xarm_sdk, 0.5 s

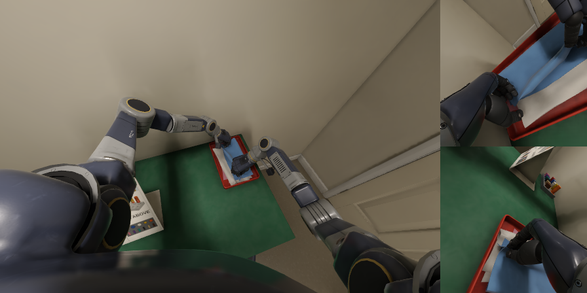R 425 -17 42, 0 0 -100, -44 90 0, 0, tips 15 38 126, 21 51 126, 4 53 127, -13 47 122, -28 49 110. L 578 109 41, -2 21 -98, -53 83 18, 30, tips 15 -24 124, 21 -70 125, 4 -69 125, -12 -70 122, -28 -72 110. Base. Head 12 56. Camera 104 15 758, 54 12 -83, 21 -98 0
right.set_servo_cartesian([424.7, -17.3, 42.1, 180.0, 0.0, -153.8])
right.set_gripper_position(0)
right.move_thumb(15.0, 37.5, 125.9)
right.move_index(20.8, 51.2, 125.9)
right.move_middle(4.3, 52.7, 126.6)
right.move_ring(-12.9, 47.4, 122.2)
right.move_little(-27.9, 49.3, 109.6)
left.set_servo_cartesian([577.7, 108.7, 41.5, 169.3, 5.4, -148.4])
left.set_gripper_position(266)
left.move_thumb(14.8, -24.5, 124.5)
left.move_index(20.8, -69.5, 125.5)
left.move_middle(4.0, -69.4, 125.4)
left.move_ring(-12.4, -70.4, 121.8)
left.move_little(-27.9, -72.2, 109.5)
base.move(0.0, 0.0, 0.0)
head.move(12.0, 56.0)

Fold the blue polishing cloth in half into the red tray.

right.set_servo_cartesian([423.0, -13.9, 56.9, 180.0, 0.0, -153.3])
right.move_thumb(16.4, 55.1, 120.2)
right.move_index(19.9, 40.6, 121.8)
right.move_middle(4.4, 47.6, 123.9)
right.move_ring(-12.7, 46.8, 122.0)
right.move_little(-27.0, 50.2, 109.5)
left.move_thumb(14.8, -23.7, 124.8)
left.move_index(20.8, -69.7, 125.5)
left.move_middle(4.0, -70.1, 124.8)
left.move_ring(-12.4, -71.0, 121.9)
left.move_little(-27.8, -72.8, 109.5)
base.move(-0.2, -0.1, 0.0)
